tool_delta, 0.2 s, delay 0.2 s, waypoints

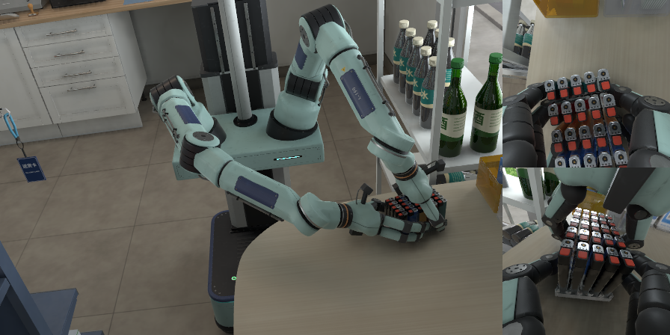R 281 896 994, 90 38 24, 31 -14 -94, 80, tips 0 -48 176, 15 61 178, -15 48 179. L 343 894 1009, 41 90 16, 18 9 -98, 79, tips 0 47 177, 15 -61 178, -15 -48 179. Camera 1772, -8 57 82, 99 13 0

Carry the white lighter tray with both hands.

R499499500500500500501t500500500i500500500m500500500 L500500500499500500499i500499500m500500500
